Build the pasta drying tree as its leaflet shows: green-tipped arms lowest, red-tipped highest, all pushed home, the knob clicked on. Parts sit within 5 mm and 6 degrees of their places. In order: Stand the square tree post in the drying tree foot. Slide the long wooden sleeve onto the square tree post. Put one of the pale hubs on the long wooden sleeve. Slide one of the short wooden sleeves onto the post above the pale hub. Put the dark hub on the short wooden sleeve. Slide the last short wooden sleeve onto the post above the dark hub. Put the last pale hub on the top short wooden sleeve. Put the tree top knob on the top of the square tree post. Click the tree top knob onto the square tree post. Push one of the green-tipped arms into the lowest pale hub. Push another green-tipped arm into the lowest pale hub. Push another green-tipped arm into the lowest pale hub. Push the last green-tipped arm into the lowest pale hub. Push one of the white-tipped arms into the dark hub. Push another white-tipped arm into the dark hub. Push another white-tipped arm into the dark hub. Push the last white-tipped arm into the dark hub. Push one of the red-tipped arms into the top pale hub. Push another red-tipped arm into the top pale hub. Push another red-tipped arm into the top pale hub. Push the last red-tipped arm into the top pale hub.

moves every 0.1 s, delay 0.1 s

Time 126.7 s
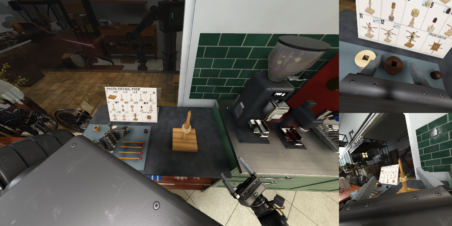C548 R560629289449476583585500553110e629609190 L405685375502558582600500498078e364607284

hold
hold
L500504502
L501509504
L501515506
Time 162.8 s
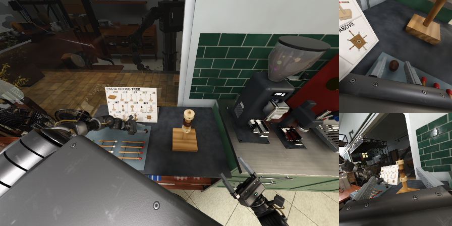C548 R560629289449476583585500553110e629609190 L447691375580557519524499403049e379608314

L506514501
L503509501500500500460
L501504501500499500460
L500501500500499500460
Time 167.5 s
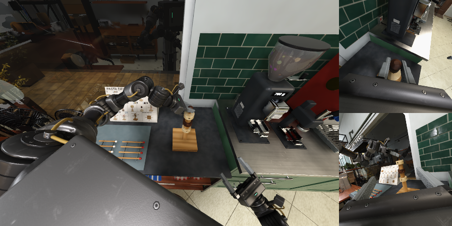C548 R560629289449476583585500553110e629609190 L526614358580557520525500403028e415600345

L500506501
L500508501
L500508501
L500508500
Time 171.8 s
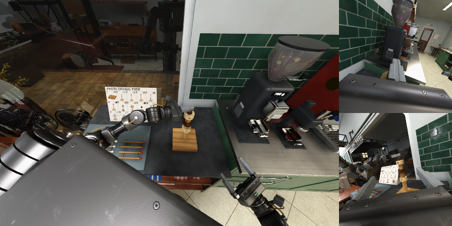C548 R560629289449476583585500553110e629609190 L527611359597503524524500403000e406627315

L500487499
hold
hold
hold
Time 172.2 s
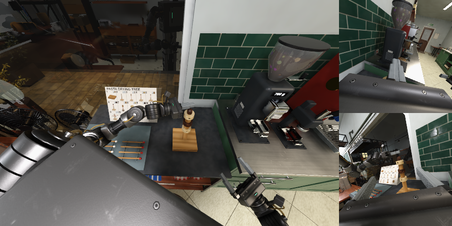C548 R560629289449476582585500553110e629609190 L527606359597503525525500403000e406625318

hold
hold
L494500503499502501510
L486501507498504503512
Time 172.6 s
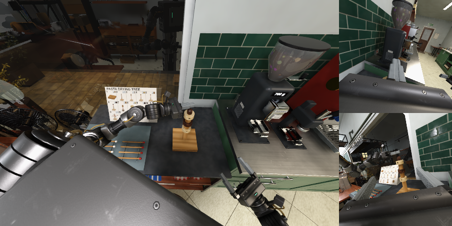C548 R560629289449476583585500553110e628609190 L527606358597503524524500403000e406625317

L473503515497508506500
L462505520496511508519
L451507525495512510500
L445509525495510511505
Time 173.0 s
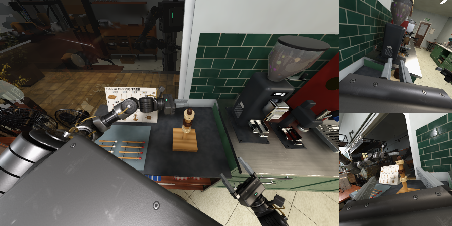C548 R560629289449476582585500553110e628609190 L517607364598512514514497401022e396614324

L442512521496502511500
L440518515497492510500
L439524508498480508500e447466469
L440525503499472507500e444452466
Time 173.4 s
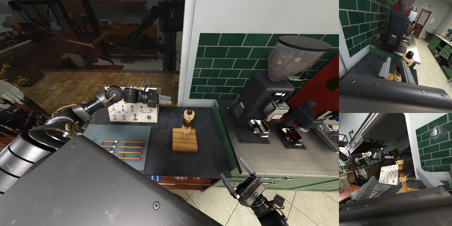C548 R560629289449476583585500553110e628609190 L493613373596527510513493401027e379598324

L441526500499469506500e453450469
L444525499499469505500
L443527499498468504500
L439528499497466504500
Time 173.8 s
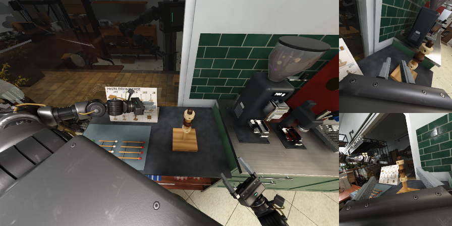C548 R560629289449476582585500553110e629609191 L469623374581536547552494415027e361580312

L433530498496463505500
L431529497496463504500
L430529495496463504500
L429530494495462503500
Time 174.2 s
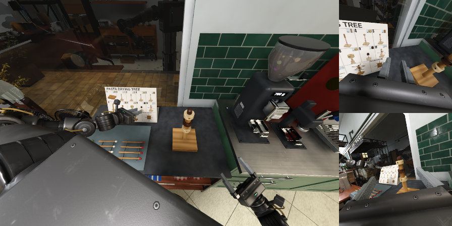C548 R560629289449476582585500553110e628609190 L446633373553542574583495444027e354577301

L430530493494462502500
L430531491494463502500
L431530490494463501500
L431531489493463500500
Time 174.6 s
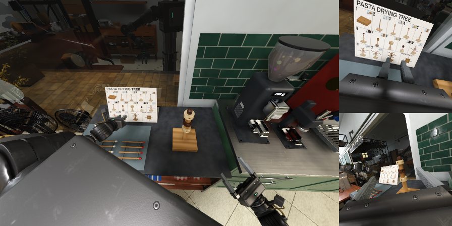C548 R560629289449476582585500553110e629609190 L414646371503550586600496498027e355592284

L431531488493463499500
L431530487494463499500
L434530486494463498500
L434531485494462497500
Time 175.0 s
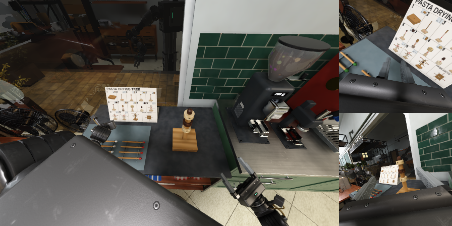C548 R560629289449476583585500553110e629609190 L386658367462557573588497548027e362607273

L435530485495463496500e520525498
L436530484495463496500e525528500
L440528484496465495500
L446527485496467495500
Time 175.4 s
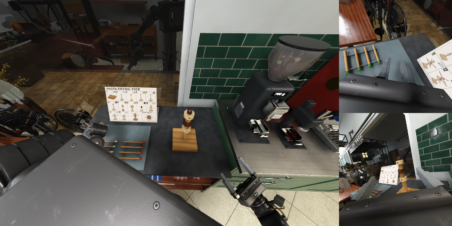C548 R560629289449476583585500553110e629609190 L359670361435564541552498585027e371618271

L455525487497472496500
L464523489498478496500
L476522491499484497500
L485520493499489498500
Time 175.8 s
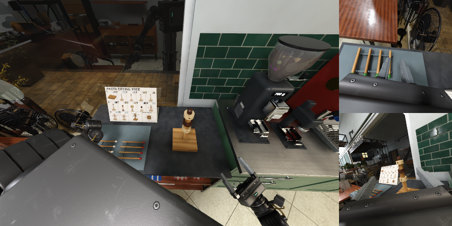C548 R560629289449476583585500553110e629609190 L339680356429569511515499599027e382627277

L494515496499494499500
L498511498
hold
L501503499
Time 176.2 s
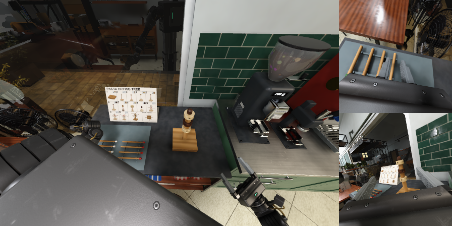C548 R560629289449476583585500553110e629609190 L334686355429570503504500600027e386629282

hold
hold
L500506500
L500512500
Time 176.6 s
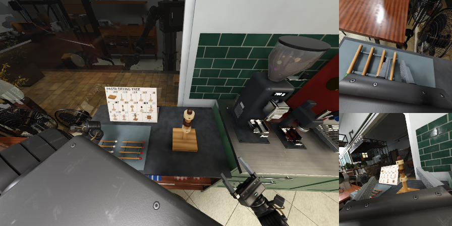C548 R560629289449476583585500553110e629609190 L335687355429571503504500600027e386629282

L501520500
L501524500
L501521499
L501513500500500499473
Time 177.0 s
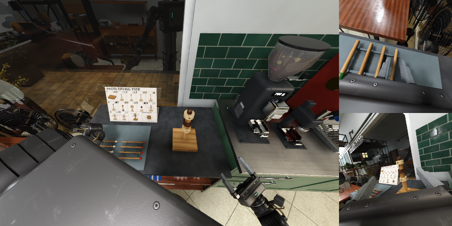C548 R560629289449476583585500553110e629609190 L335693355429571503504500600027e390631284

L500506500
hold
hold
hold
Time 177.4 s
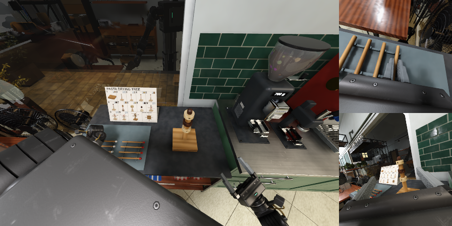C548 R560629289449476583585500553110e629609190 L335698355430571503504500600009e392632285

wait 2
L500496500
L501491500
L506484501501503501500e495499490
L513481501500508501500
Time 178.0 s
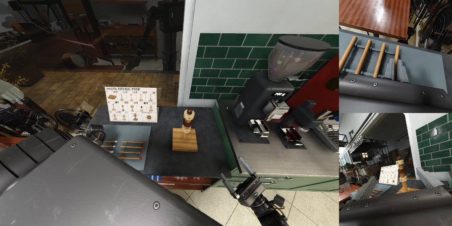C548 R560629289449476583585500553110e629609190 L335696355430571503504500600009e391632284

L524480503500515500500
L535481505500521500500
L547486506500527500500
L555489507500532500500
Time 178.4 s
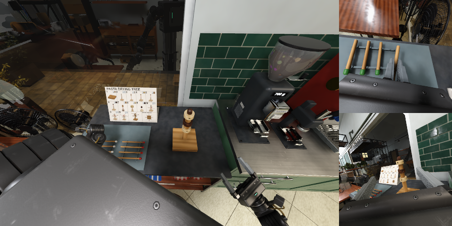C548 R560629289449476582585500553110e629609190 L344688356431571517524500597009e386631274

L559490507500534500500e495496465
L560490507500535500500
L562490507500535500500
L563491507500536499500e492492478
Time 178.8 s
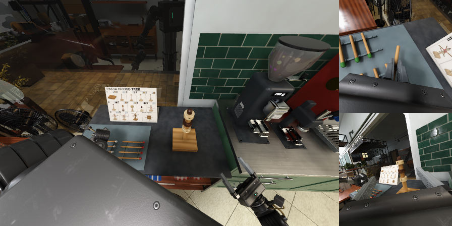C548 R560629289449476582585500553110e629609190 L368684359446571546565500576009e383629261

L563490507500536499500e490491484
L563490505500536499500
L564490505500536499500
L564491504500535499500
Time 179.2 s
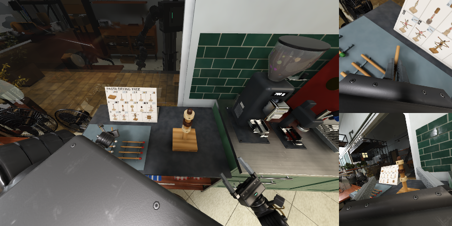C548 R560629289449476583585500553110e629609190 L394679361475571566594501535009e378624255

L564491503500535499500
L566489502500535499500
L565489500500535499500
L565489500500535499500
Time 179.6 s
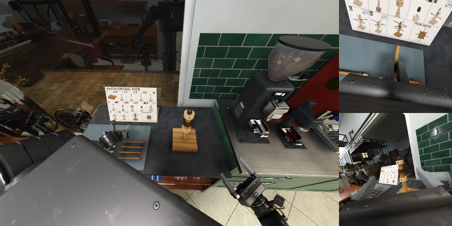C548 R560629289449476583585500553110e629609190 L417676362505571571600500492009e371618263

L564489499499535500500e494489547
L565489498499536500500
L564489497499536500500
L562488497499535499500
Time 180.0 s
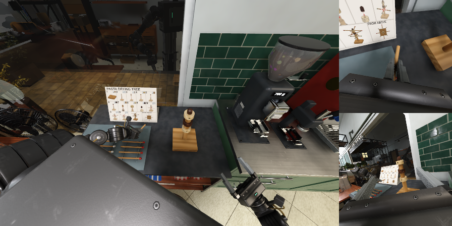C548 R560629289449476583585500553110e629609190 L444671362538571560584501446009e369614281

L561488497499535499500
L560488497499535500500
L555489497500532500500
L551489497500530500500e541505547
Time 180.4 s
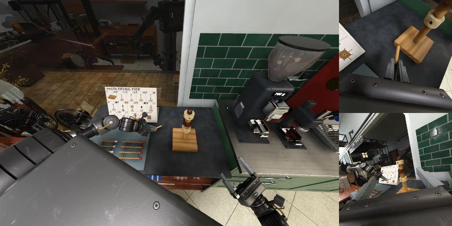C548 R560629289449476583585500553110e629609190 L473666360564571530542500409009e377614304

L545490497499526500500e542504541
L538491498499521501500e539502535
L529494499500515500500
L523496499500510500500
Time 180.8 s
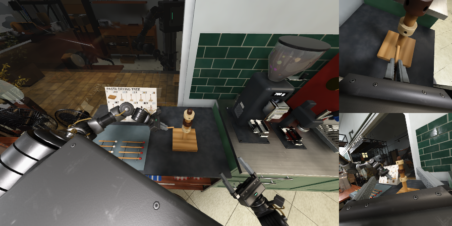C548 R560629289449476583585500553110e628609190 L490663359570571506509500400009e393615320

L516498499500505500500
L511499499
L507500499
L505500500
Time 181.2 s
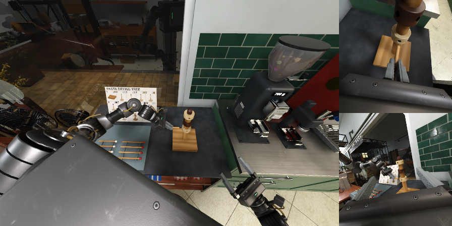C548 R560629289449476583585500553110e628609190 L500661358571571497497500400009e401616325

L503500500
L502500500
L502499500
hold
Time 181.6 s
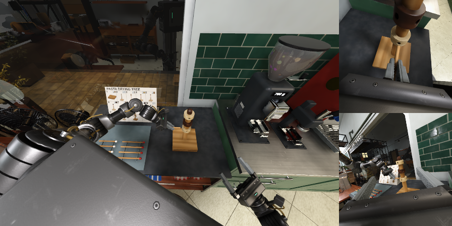C548 R560629289449476583585500553110e629609190 L501661358571571498497500400009e402616326

hold
L500500500
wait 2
L501501500
L503501500
L506501499
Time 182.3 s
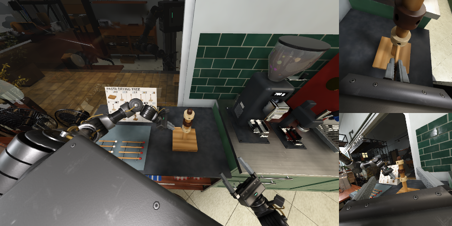C548 R560629289449476583585500553110e629609190 L502661358571571498497500400009e403616326

L508500499
L509500499
L509501500
L510501500
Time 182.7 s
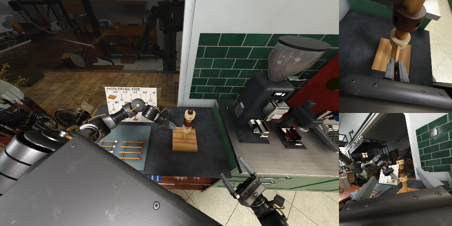C548 R560629289449476583585500553110e629609190 L505661358571571498497500400009e405617326

L510500500
L507500500
L503500500
L500500499
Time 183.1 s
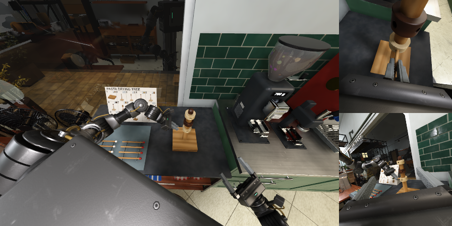C548 R560629289449476583585500553110e628609190 L509662358571571498497500400009e408618327

L499500499
L498500499
L498500500
hold
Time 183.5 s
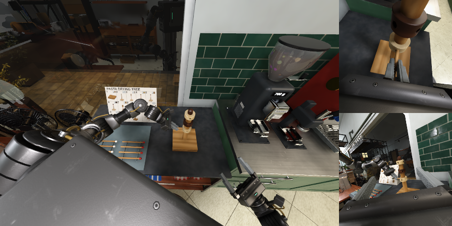C548 R560629289449476583585500553110e629609190 L508662358571571498497500400009e408618327

L499499500
hold
hold
L500500500500501500500
hold
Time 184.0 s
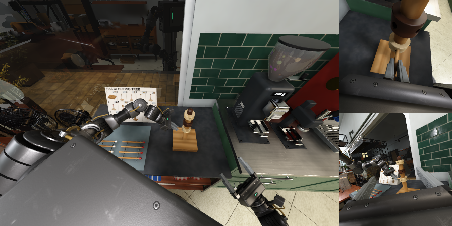C548 R560629289449476583585500553110e629609190 L508662358570571498497500400009e408618327

hold
L500500500500500500519
hold
hold
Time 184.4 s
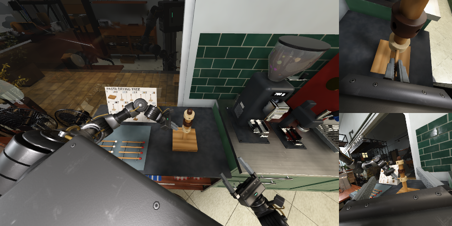C548 R560629289449476583585500553110e629609190 L508662358570571497496500400011e408618327

hold
L499499500
L496496500
L492493500500499500500
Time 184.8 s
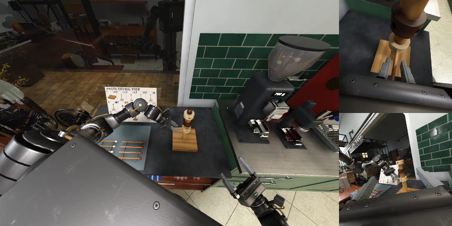C548 R560629289449476583585500553110e628609190 L508661358570571497496500400028e408618327

L485488501500498500500
L477483501499495500500
L464479504498489501500
L453479506498483502500
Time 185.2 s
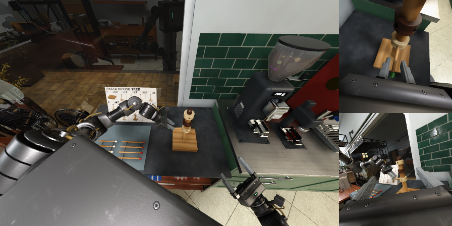C548 R560629289449476583585500553110e628609190 L502657358570571499500500400028e402615327

L444480509497477502500e450479479
L438482510496472501500e447476473
L436487509496469501500e448472470
L435492508496467501500e450468467
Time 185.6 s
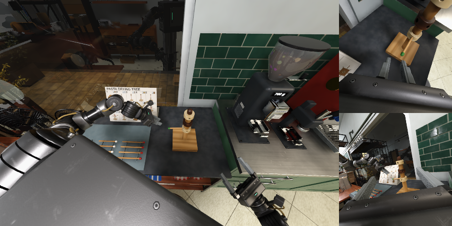C548 R560629289449476582585500553110e629609190 L476648362564574521536495407028e382606319

L435499505497466501500e456470463
L436506501498465501500e463477459
L436514498499465502500e472490454
L435518496500464502500
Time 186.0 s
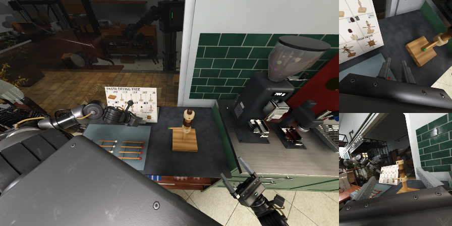C548 R560629289449476582585500553110e629609190 L449648364547576546576492435028e363594304

L434521494499463502500
L434521493499464502500
L433521492499463503500
L433521491499463503500
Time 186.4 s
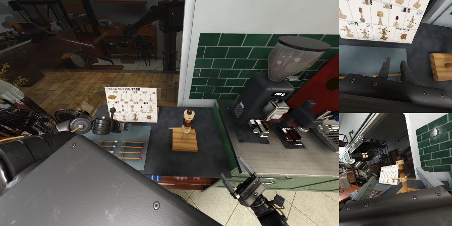C548 R560629289449476582585500553110e629609190 L422656361517577561598493481028e357596284

L433521490498463502500
L433521489498463501500
L433521488498463501500
L434521487498463501500
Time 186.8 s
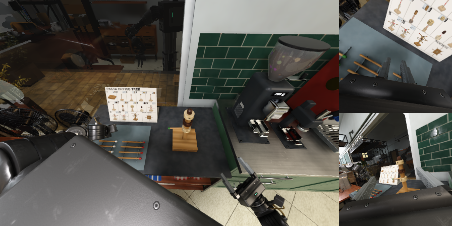C548 R560629289449476582585500553110e629609190 L395664358484579559594495533028e357600270

L435521487497463501500
L436521487497464501500e520530495
L436521486497463500500
L438521484497464500500
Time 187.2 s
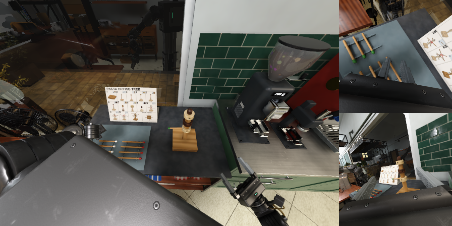C548 R560629289449476583585500553110e629609190 L371670354459580544570497571028e362607266

L443521485497466500500
L449520486498469499500
L458519487498473499500
L468518489498479499500
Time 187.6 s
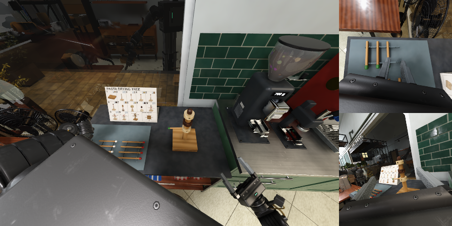C548 R560629289449476583585500553110e629609190 L344679347444582515524498597028e370617268

L478517492499485500500
L486516495499490500500
L494513497
L498509499
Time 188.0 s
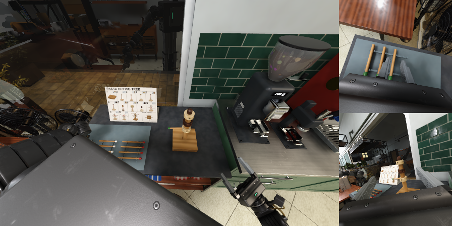C548 R560629289449476583585500553110e629609190 L336685345443582503505499600028e371618273

L500505499500500500500
hold
hold
hold
L501507500
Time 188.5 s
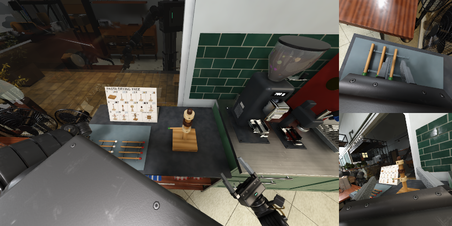C548 R560629289449476583585500553110e629609190 L335687345443582503504500600028e371617274

L501513500
L501520500
L500524500
L500521499
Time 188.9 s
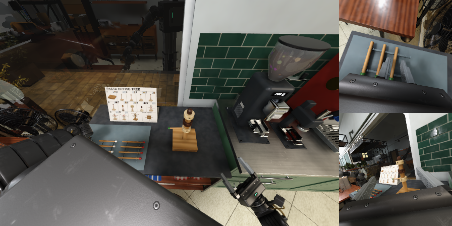C548 R560629289449476583585500553110e629609190 L335692345443582503504500600028e370616276

L500513499500500500472
L501506500
hold
hold
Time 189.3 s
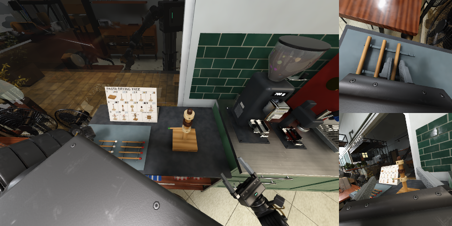C548 R560629289449476583585500553110e629609190 L335698344442582502504500600014e370616278

hold
L499500500
L499499500
L500496500
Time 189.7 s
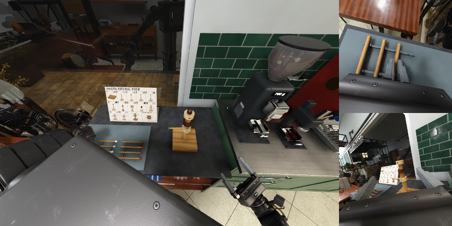C548 R560629289449476583585500553110e629609190 L335698344443582502504500600009e370616278

L502491500
L507486501501503500500
L515481502502506500500
L528480504504511499500
